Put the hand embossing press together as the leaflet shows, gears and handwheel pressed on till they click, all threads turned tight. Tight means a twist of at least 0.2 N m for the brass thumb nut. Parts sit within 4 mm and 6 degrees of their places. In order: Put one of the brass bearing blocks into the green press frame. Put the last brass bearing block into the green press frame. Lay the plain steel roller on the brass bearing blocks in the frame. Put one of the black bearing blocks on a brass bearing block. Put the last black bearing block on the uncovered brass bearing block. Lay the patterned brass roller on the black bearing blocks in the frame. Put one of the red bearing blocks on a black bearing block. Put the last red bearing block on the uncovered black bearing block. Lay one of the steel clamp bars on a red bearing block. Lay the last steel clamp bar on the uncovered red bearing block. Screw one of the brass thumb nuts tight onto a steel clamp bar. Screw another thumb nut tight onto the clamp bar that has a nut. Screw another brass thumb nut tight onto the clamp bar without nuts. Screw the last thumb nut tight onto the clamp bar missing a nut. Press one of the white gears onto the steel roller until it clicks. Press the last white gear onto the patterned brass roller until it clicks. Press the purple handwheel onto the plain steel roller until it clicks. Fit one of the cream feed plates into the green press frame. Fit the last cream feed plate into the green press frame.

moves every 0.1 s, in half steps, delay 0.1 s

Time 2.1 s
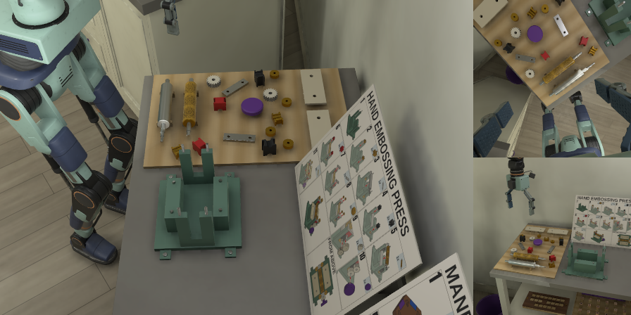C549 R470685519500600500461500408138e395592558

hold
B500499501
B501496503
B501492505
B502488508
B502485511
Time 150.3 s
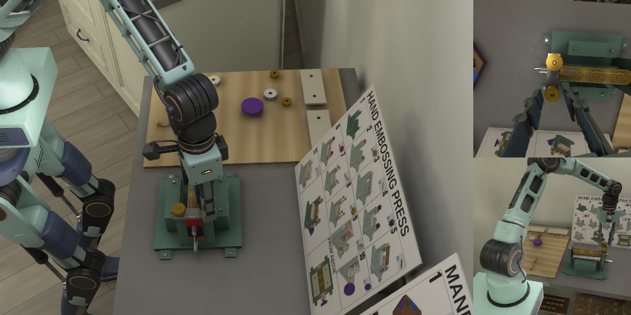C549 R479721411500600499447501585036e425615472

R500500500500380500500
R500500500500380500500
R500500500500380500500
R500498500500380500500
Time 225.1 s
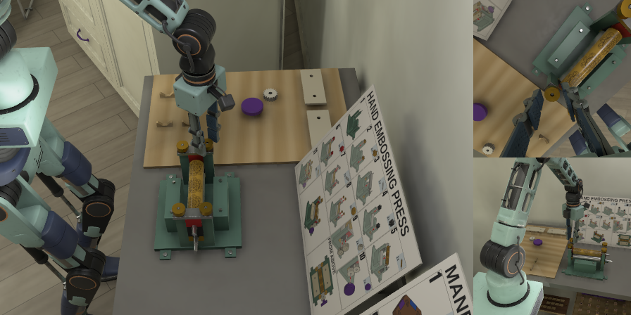C549 R479721454501600499463500407036e409601473

R500500500498382501500
R500502500500382500500
R500502500500382500500e491504465
R500500500500382500500
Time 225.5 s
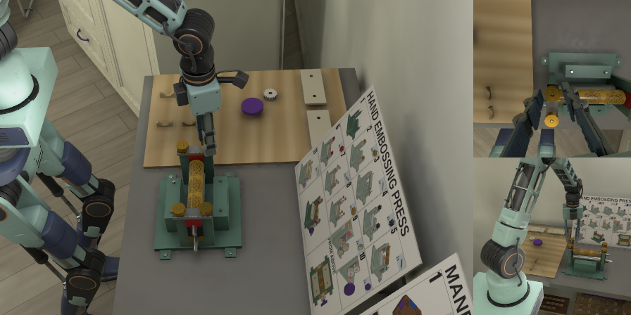C549 R479721454501600499550498413036e407602467

R500500500500382503500
R500500500498382501500
R500500500500382500500
R499500498500382500500
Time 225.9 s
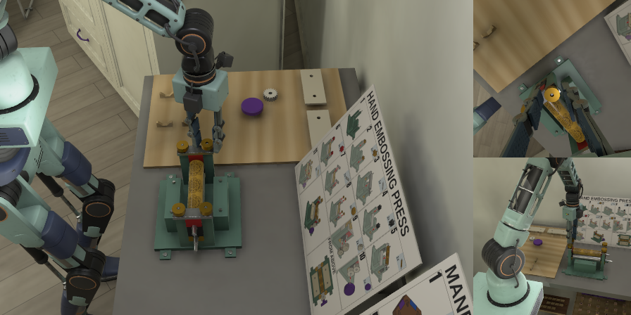C549 R479721454501600499599499485036e405603461

R500500500500384500500
R501500502500382500500
R500500500500382503500
R499500498498390501478
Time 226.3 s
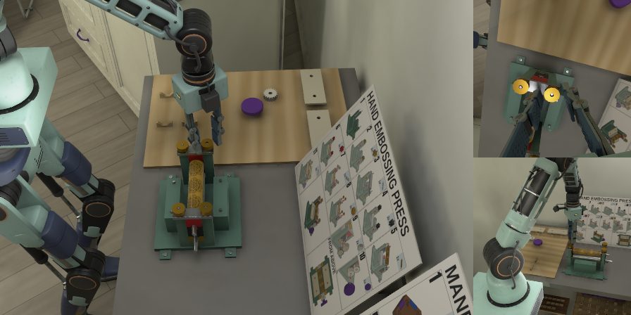C549 R479721454500600499573500568036e404605454

R500500500500432500500
hold
R500500500500498500500
R500500500500500500500
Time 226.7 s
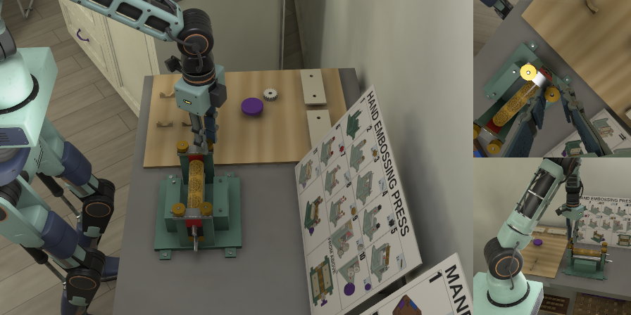C549 R479721454501600499550501587026e403606451

hold
hold
hold
R500500500500550500500
R500500500500600500500
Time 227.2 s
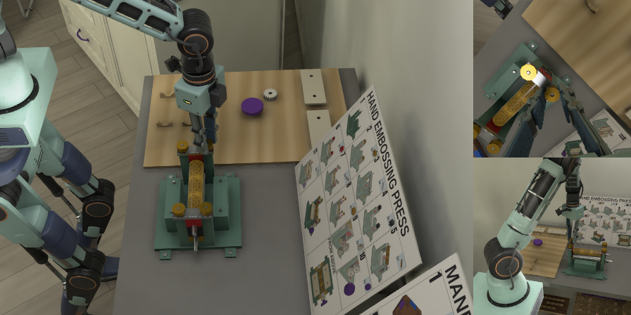C549 R479721454501600499562500579025e404606452

R500500500500618500500
R500500500500618500500
R500500500499618498500e505492527
R500500500499618498500
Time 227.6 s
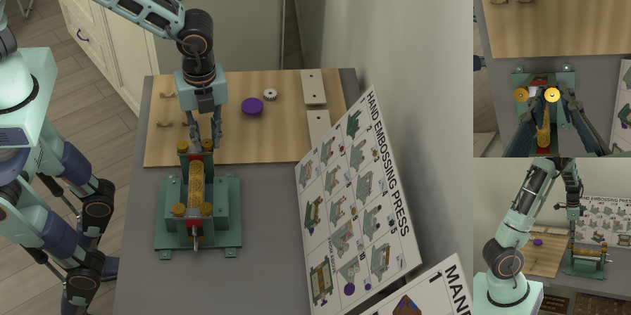C549 R479721454500600499600500502025e405604459

R500500500500620497500
R499500498502618499500
R500500500500618500500
R500500500500618500500
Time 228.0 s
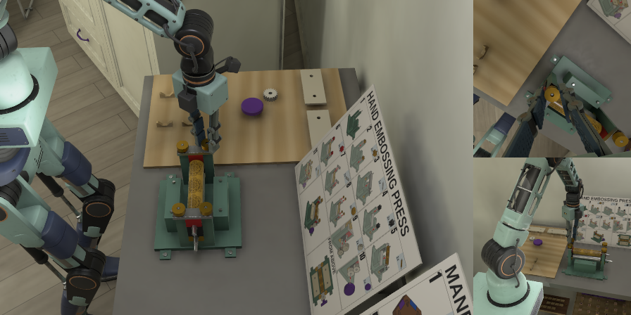C549 R479721454501600499563499422025e407602466

R500500500500618500500
R500500500500618500500
R500500500500618500500
R500500500500620500500
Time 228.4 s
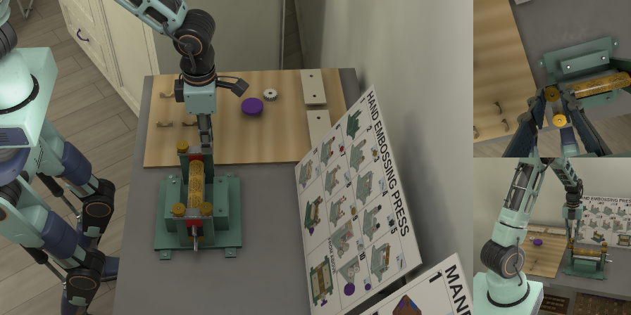C549 R479721454501600499479499402025e409601472

R500500500500618500500
R498500501500616500500
R498500501500618500500
R498500501499620498500
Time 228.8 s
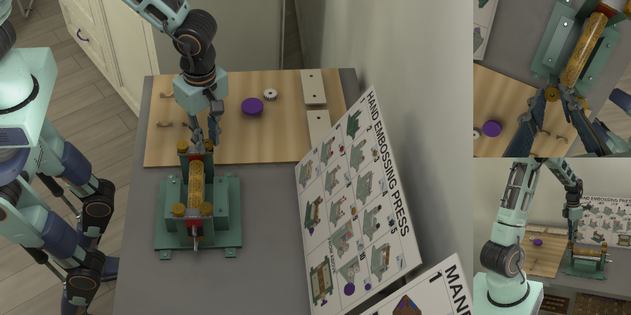C549 R479721454500600499411500455025e410601478

R498500501499620498500
R500500500502618499500
R500500500502618499500
R500500500499618498500e506502522
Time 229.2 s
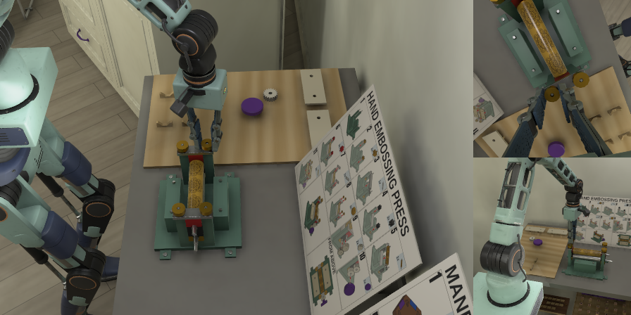C549 R479721454501600500409501542025e412602484

R500500500499620498500
R500500500499618498500
R500500500499618498500
R500500500500610500510
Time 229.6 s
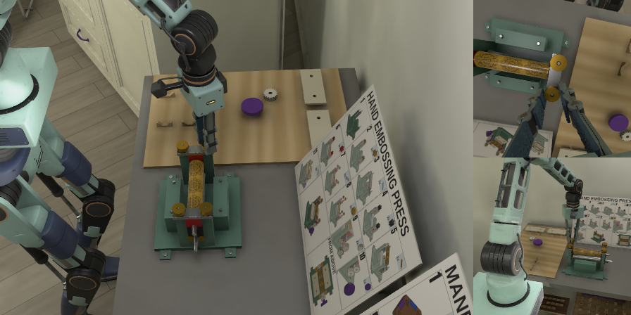C549 R479721454501600499476501597025e414603489

R500500500500570500500
R500500500499524498500
R500500500
R500500500500490500500
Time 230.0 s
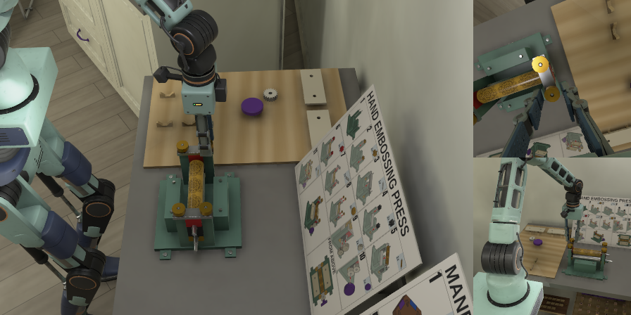C549 R479721454501600499507501600036e415603492

R502500499498448501500
R502500499498406501500
R500500500500386500500
R498500501501382502500
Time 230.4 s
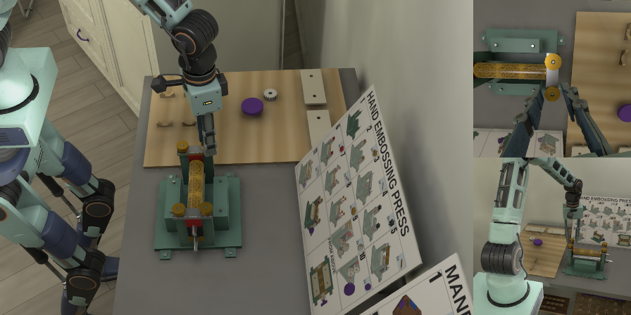C549 R479721454501600499450502586035e413602488

R498500501501382502500
R500500500500382500500
R500500500500382500500
R500500500500382500500
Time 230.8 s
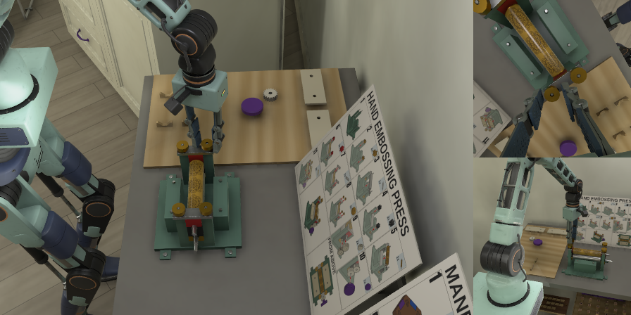C549 R479721454501600499401501515035e411602482

R502500499500382500500
R500500500498382501500
R500500500498382501500
R500500500501382502500
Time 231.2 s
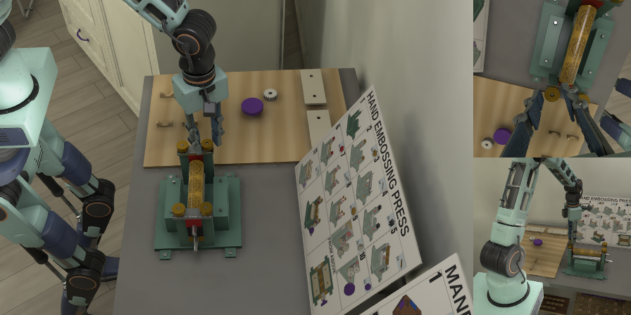C549 R479721454501600499427500432035e410601476

R500500500501384502500e491500465
R500500500500382500500
R500500500500382500500
R500500500500382500500
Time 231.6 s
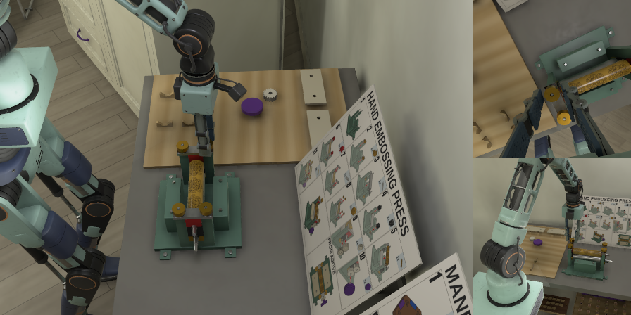C549 R479721454501600499507499400035e408601470

R500500500498380501500
R500502500498382501500
R500500500501384502500
R500500500501382502500
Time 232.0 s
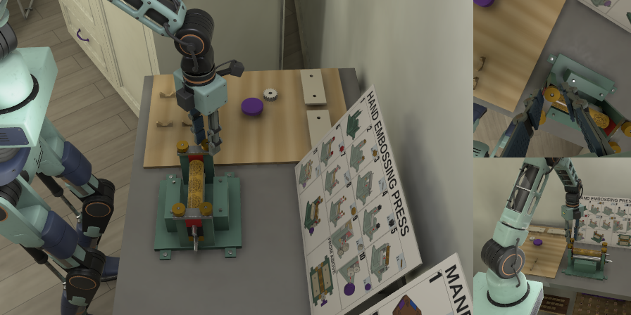C549 R479721454501600499582499443035e407602464

R500500500500380500500
R498500501500380500500
R500500500500382500500
R500500500500382500500
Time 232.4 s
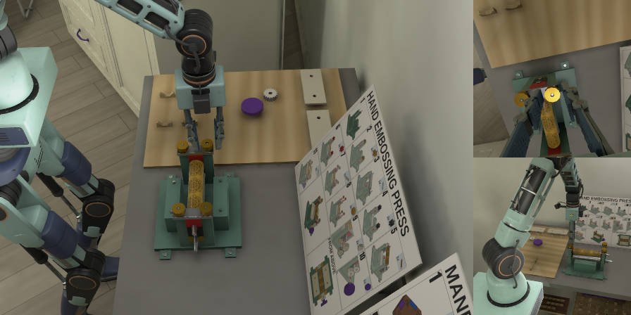C549 R479721454501600499596499529035e405604457

R500500500498382501500
R500500500498390501478e491516463
R500500500500430500500
hold
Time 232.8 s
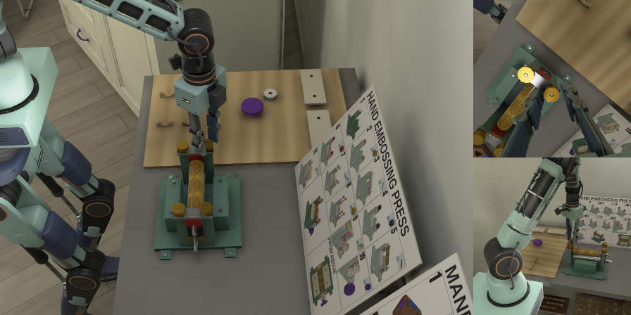C549 R479721454501600499551501586028e403607450

hold
hold
hold
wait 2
R500500500500550500500
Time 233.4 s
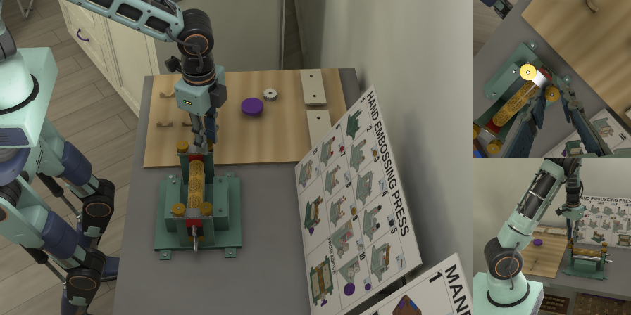C549 R479721454501600499550501587026e403607450

R500500500500600500500
R500500500502616499500
R500500500502618499500
R500500500500618500500
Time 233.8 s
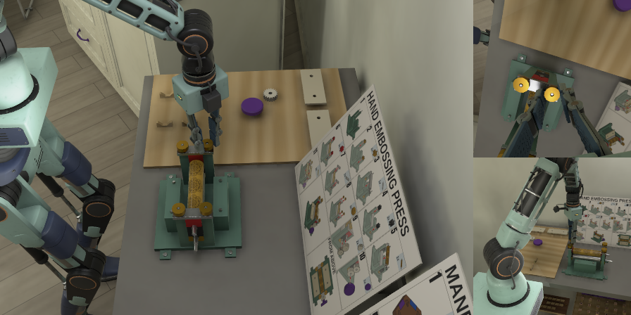C549 R479721454501600499594500534026e405604457

R500500500500618500500
R500500500499620498500
R500500500499618498500
R500500500500618500500
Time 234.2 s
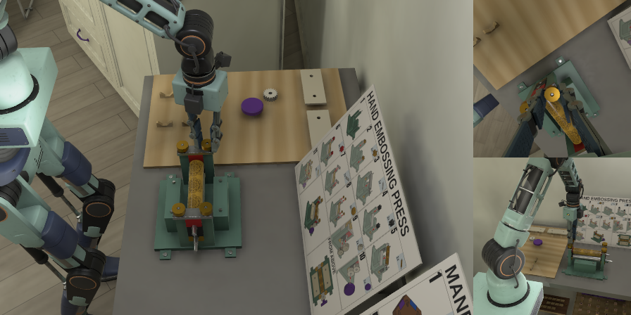C549 R479721454501600499585499448026e407602464

R500500500500618500500
R500500500500620500500
R500500500499618498500
R500500500499618498500
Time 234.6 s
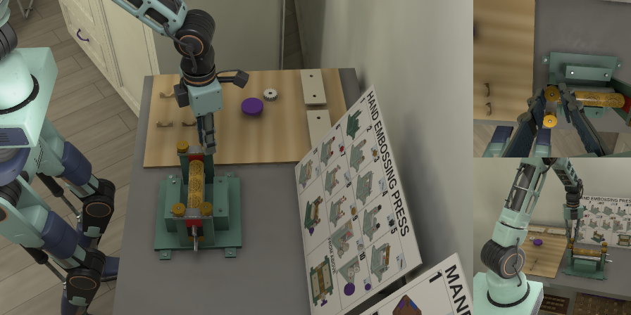C549 R479721454500600499512499401026e408602471

R500500500500618500500
R500500500500620500500
R500500500500620500500
R500500500499616498500e506498519
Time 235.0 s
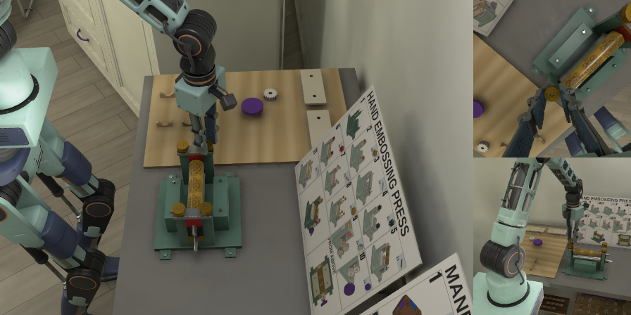C549 R479721454500600499430500428026e410601477

R500500500499618498500
R500500500500620497500
R500500500500618497500
R500500500500620497500
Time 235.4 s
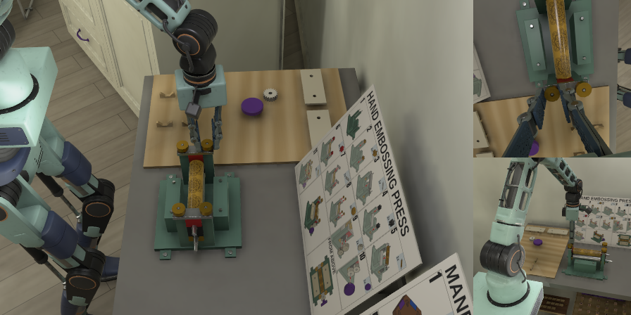C549 R479721454501600499400501510026e412601482

R500500500500620500500
R500500500500620500500
R500500500499618498500
R500500500499620498500
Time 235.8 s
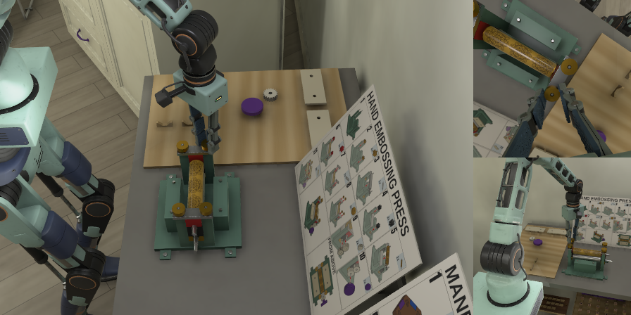C549 R479721454501600499445501584026e414602488

R500500500500612500510
R500500500500568500500
hold
hold
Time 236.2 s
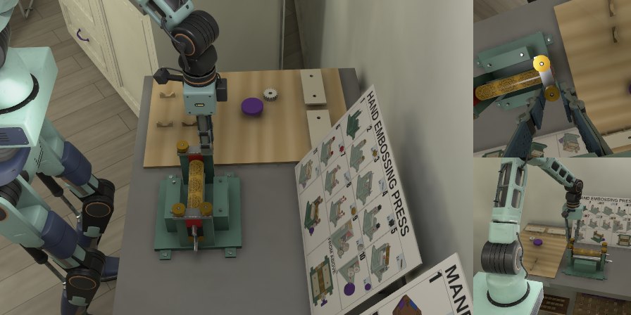C549 R479721454501600499507500600036e415604492

R500500500500492500500
R500500500500450500500
R500500500500404500500
R499500498498386501500
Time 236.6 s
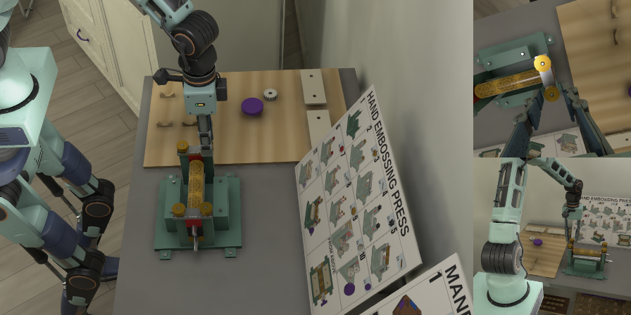C549 R479721454501600499481501598036e414603489

R500500500498382501500
R500500500500382500500
R500500500500382500500
R500500500500382500500
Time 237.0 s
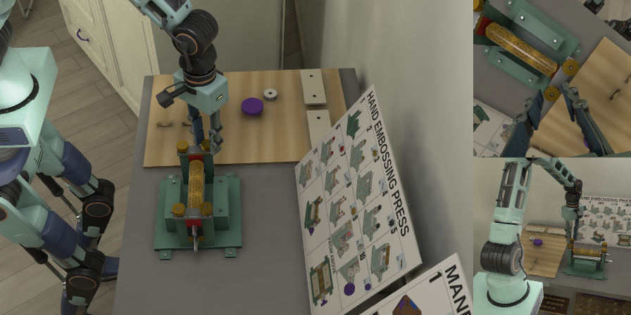C549 R479721454501600499412501547036e412602484

R500500500500382500500
R500500500501380502500e491500465
R500500500500382503500
R500500500500382500500
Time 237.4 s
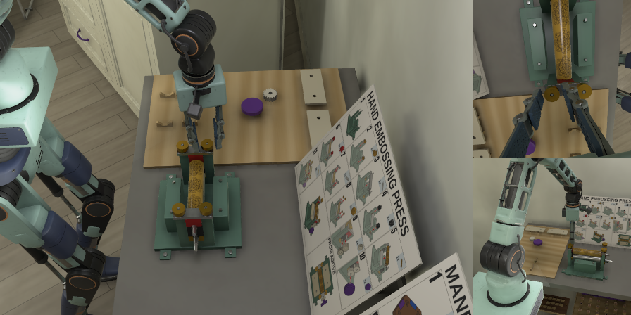C549 R479721454501600499408500460036e410601477

R500500500500384500500
R500500500500382500500
R500500500498380501500
R500500500498380501500
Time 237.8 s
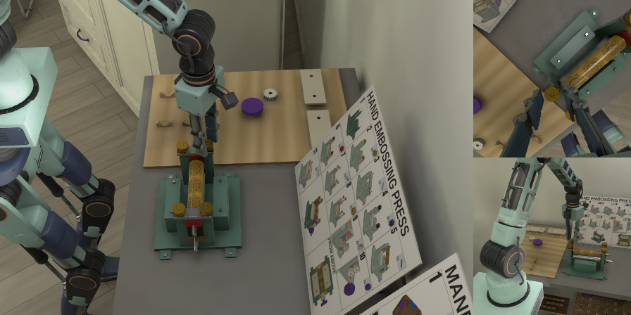C549 R479721454501600499474499403036e408601472

R500500500501382502500
R500500500501382502500
R500500500500382500500
R500500500498382501500
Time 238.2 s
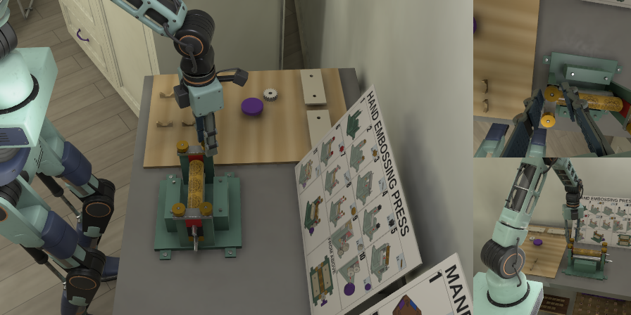C549 R479721454501600499559499419036e407602466

R500500500498380501500e492508464
R500500500500380500500
R499500498500380500500
R500500500500380500500
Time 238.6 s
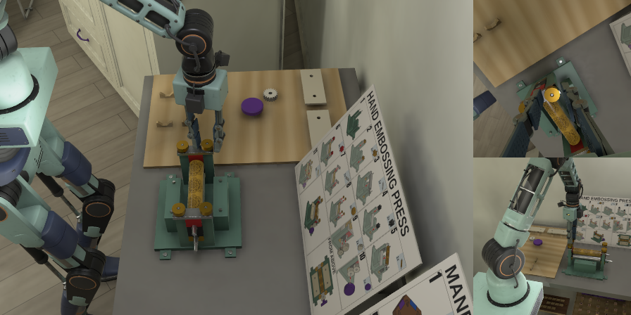C549 R479721454501600499600499496036e405604458

R500500500500382500500
R500502500498382501500
R500500500498390501478
R501500502501432502500
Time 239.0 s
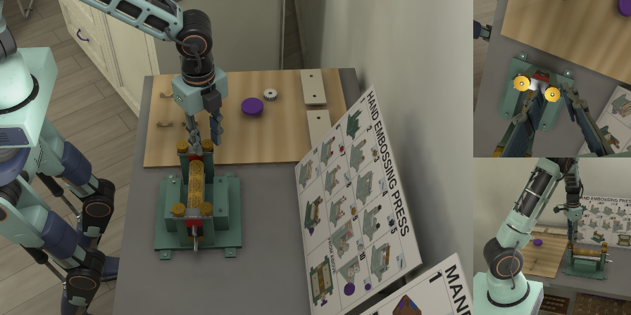C549 R479721454501600499566500575036e403606451

R500500500501476502500
hold
hold
hold
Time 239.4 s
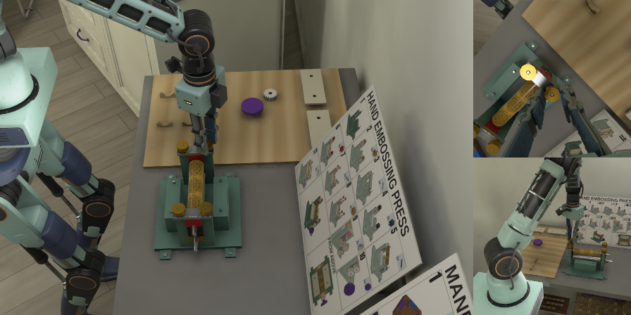C549 R479721454500600499549501587026e404607450

hold
hold
R500500500499550498500
R500500500499600498500
R500500500502618499500
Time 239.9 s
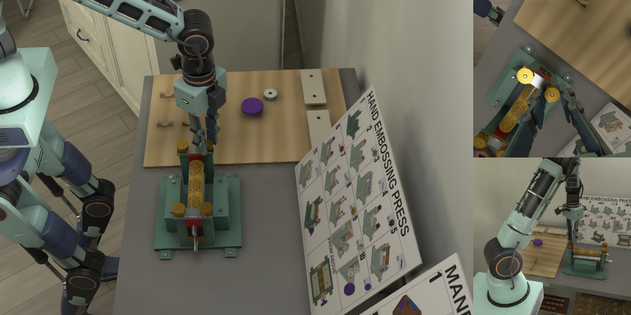C549 R479721454501600499577500564026e404605454

R500500500502620499500
R500500500500618500500
R500500500500618500500
R500500500499620498500
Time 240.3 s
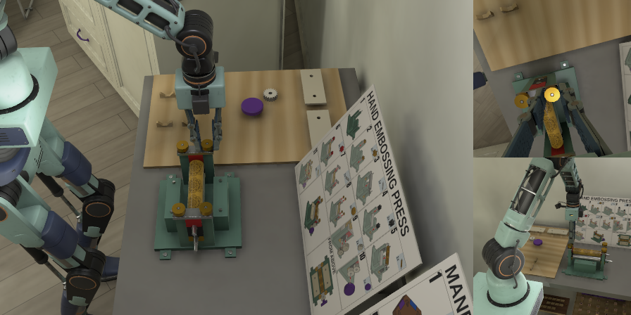C549 R479721454501600499598499479026e406603461

R500500500499620498500
R500500500500618500500
R500500500500618500500
R500500500500616500500
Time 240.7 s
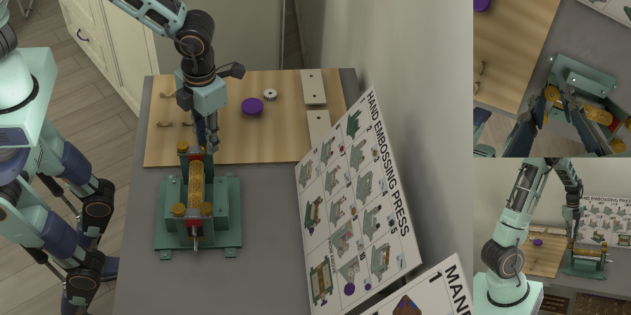C549 R479721454500600499545499411026e408602468

R500500500499620498500e506496522
R500500500499620498500
R500500500500618500500
R500500500500620500500
